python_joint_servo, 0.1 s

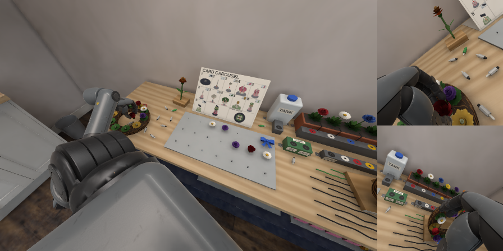R joints 30 79 2 127 74 -93 43, 519 -311 420, 0 0 -100, 100 0 0, 96, tips 17 -13 122, 29 106 123, 6 107 125, -18 107 121. L joints -31 27 54 115 53 -76 -14, 240 658 129, 0 0 -100, -92 -40 0, 27, tips 17 -25 123, 26 -69 124, 6 -69 124, -13 -42 57. Torso joints 718. Base. Head 45 50. Camera 104 55 649, 46 46 -76, 71 -71 0
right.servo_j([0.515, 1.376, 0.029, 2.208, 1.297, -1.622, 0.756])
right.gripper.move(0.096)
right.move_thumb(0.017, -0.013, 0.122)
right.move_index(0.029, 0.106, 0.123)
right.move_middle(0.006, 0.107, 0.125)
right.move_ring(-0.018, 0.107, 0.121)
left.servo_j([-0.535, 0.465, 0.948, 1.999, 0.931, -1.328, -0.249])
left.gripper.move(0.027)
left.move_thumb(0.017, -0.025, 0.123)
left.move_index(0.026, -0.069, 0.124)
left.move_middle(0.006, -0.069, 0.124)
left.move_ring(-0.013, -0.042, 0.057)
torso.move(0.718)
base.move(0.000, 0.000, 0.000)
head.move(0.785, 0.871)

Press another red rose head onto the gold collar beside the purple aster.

right.servo_j([0.514, 1.376, 0.030, 2.208, 1.296, -1.622, 0.755])
left.servo_j([-0.534, 0.447, 0.931, 1.947, 0.931, -1.280, -0.307])
left.gripper.move(0.012)
left.move_thumb(0.018, -0.038, 0.120)
left.move_index(0.025, -0.063, 0.122)
left.move_middle(0.006, -0.062, 0.122)
left.move_ring(-0.013, -0.041, 0.058)
head.move(0.784, 0.871)
